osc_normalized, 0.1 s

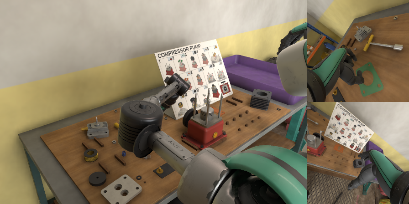R 417 -347 325, 0 0 -100, 100 0 0, 96, tips 15 -12 123, 21 106 124, 4 106 125, -13 107 122, -28 104 102. L 616 132 51, 1 2 -100, -40 -91 -2, 21, tips 17 -21 106, 17 -72 108, 6 -43 74, -10 -40 66, -22 -39 60. Base. Camera -82 492 578, 78 -43 -46, -48 -87 1

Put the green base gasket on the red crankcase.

[0.000, 0.000, 0.000, 0.000, 0.000, 0.000, -1.00, 0.000, 0.000, 0.000, 0.000, 0.000, 0.000, 0.000, 0.000, 0.000, 0.000, 0.000, 0.000, 0.000, 0.000, 0.000, -0.002, 0.001, -0.003, 0.000, 0.000, 0.000, 0.55, 0.000, 0.000, 0.000, 0.000, 0.000, 0.000, 0.000, 0.000, 0.000, 0.000, 0.000, 0.000, 0.000, 0.000, 0.000, 0.000, 0.000, 0.000]
